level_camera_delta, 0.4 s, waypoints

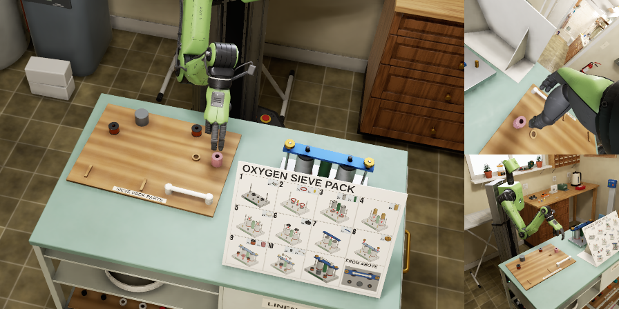R 24 1335 1160, -1 100 -1, -13 -1 -99, 75, tips 16 4 125, 23 92 126, 6 95 125, -10 40 66. Base. Camera 1500, 3 78 63, 100 -4 0

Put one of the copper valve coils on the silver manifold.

R483527535501495500471t499514500i501485500m500481500r500500500 B500500500
